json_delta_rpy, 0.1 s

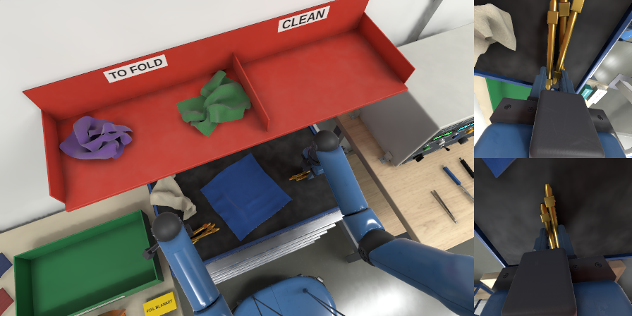R 535 -223 24, 0 1 -100, 100 3 0, 22. L 463 280 38, 0 0 -100, -99 -12 0, 27. Base. Camera 238 157 991, 42 -14 -90, -37 -93 -2

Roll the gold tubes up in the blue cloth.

{"right": {"position": {"x": 0.1, "y": -0.3, "z": -2.6}, "grip": 0.00}, "left": {"position": {"x": -0.2, "y": 1.2, "z": -2.5}, "grip": 0.00}}
